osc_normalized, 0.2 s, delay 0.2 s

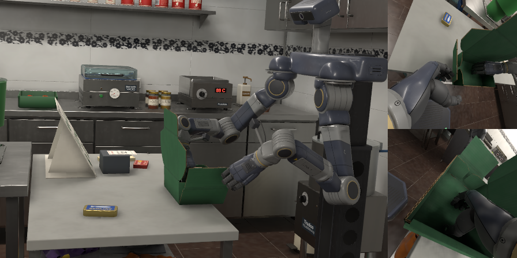R 475 -85 17, 0 0 -100, 0 100 0, 56, tips 15 12 124, 21 84 125, 4 82 125, -13 84 122, -27 86 109. L 386 166 132, -14 -90 -42, -87 -8 48, 56, tips 15 -12 124, 21 -83 125, 4 -82 125, -12 -83 122, -28 -85 109. Base. Camera 1004 1803 544, -27 -95 -16, -96 27 5

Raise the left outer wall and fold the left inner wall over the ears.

[0.000, 0.000, 0.000, 0.000, 0.000, 0.000, -0.13, 0.000, 0.000, 0.000, 0.000, 0.000, 0.000, 0.000, 0.000, 0.000, 0.000, 0.000, 0.000, 0.000, 0.000, 0.000, -0.003, 0.000, 0.000, 0.000, 0.000, 0.000, -0.16, 0.000, 0.000, 0.000, 0.000, 0.000, 0.000, 0.000, 0.000, 0.000, 0.000, 0.000, 0.000, 0.000, 0.000, 0.000, 0.000, 0.000, 0.000]
